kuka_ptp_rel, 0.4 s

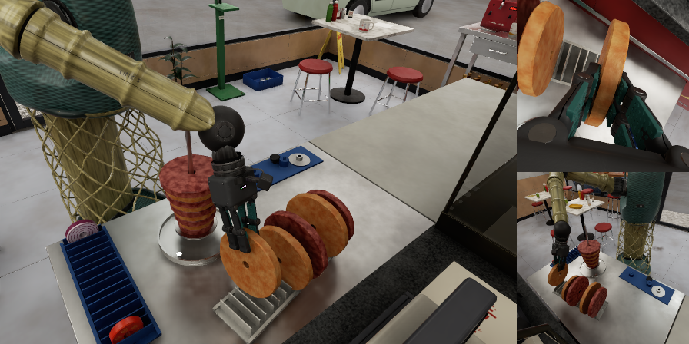R joints 125 43 32 90 -88 -51 55, 889 -454 218, 34 -22 -91, -26 -96 13, 20. Torso joints 685. Camera 1089 -872 744, -31 73 -60, 90 42 5

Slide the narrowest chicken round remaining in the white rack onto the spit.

PTP_REL {A1 7.96, A2 -4.79, A3 -4.55, A4 6.33, A5 -5.44, A6 -9.99, A7 0.70}
GRIP(12.0)
